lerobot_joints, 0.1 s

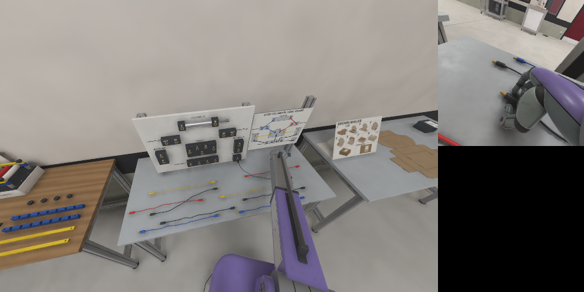R joints 4 71 305 -33 -97 163, 725 -176 -2, 15 -34 -93, -91 -41 0, 12, tips 18 26 104, 17 70 105, 6 36 86, -8 32 78, -18 32 70. Torso joints 696. Base. Camera 37 188 920, 70 15 -70, 21 -98 0
{"j1.pos": 3.9, "j2.pos": 70.9, "j3.pos": 304.9, "j4.pos": -33.3, "j5.pos": -97.3, "j6.pos": 163.2, "grip.pos": 13, "thumb_x.pos": 17.7, "thumb_y.pos": 26.3, "thumb_z.pos": 104.3, "index_x.pos": 17.3, "index_y.pos": 69.7, "index_z.pos": 105.0, "middle_x.pos": 6.2, "middle_y.pos": 36.4, "middle_z.pos": 86.5, "ring_x.pos": -8.4, "ring_y.pos": 31.8, "ring_z.pos": 78.2, "little_x.pos": -17.9, "little_y.pos": 32.1, "little_z.pos": 70.2, "t1.pos": 696.5, "forward.pos": 0.0, "left.pos": 0.0, "turn_left.pos": 0.0}

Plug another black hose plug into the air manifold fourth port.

{"j1.pos": 3.8, "j2.pos": 70.6, "j3.pos": 306.8, "j4.pos": -33.3, "j5.pos": -97.1, "j6.pos": 163.3, "grip.pos": 13, "thumb_x.pos": 17.8, "thumb_y.pos": 25.7, "thumb_z.pos": 103.7, "index_x.pos": 17.0, "index_y.pos": 69.3, "index_z.pos": 104.9, "middle_x.pos": 6.2, "middle_y.pos": 36.6, "middle_z.pos": 86.0, "ring_x.pos": -8.3, "ring_y.pos": 30.9, "ring_z.pos": 76.8, "little_x.pos": -17.5, "little_y.pos": 32.2, "little_z.pos": 70.3, "t1.pos": 696.4, "forward.pos": 0.0, "left.pos": 0.0, "turn_left.pos": 0.0}
